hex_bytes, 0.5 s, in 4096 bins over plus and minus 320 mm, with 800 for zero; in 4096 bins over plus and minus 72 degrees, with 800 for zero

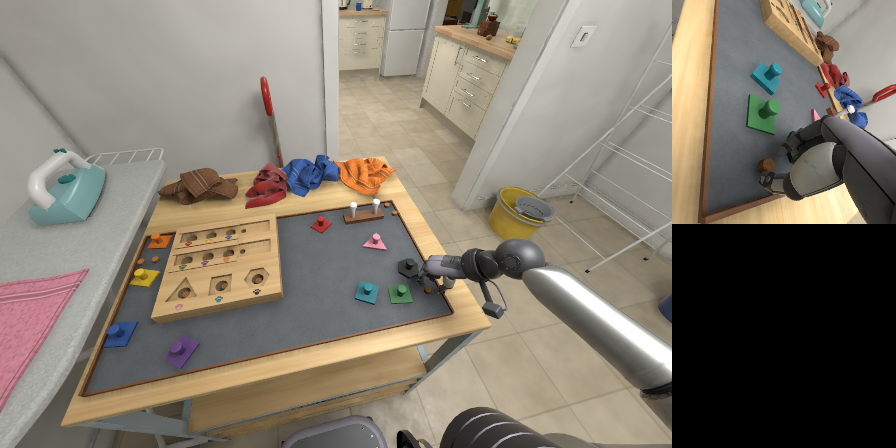R 219 519 287, -2 100 1, -84 -2 54, 12, tips 13 22 105, 13 57 105, 5 36 62, -8 34 55. Base. Head -12 47. Camera 1401, 0 73 68, 100 0 0

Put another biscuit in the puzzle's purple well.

8007FF8207F780B800FFF7FE82C8008017D4801800800800800800800800800800800800
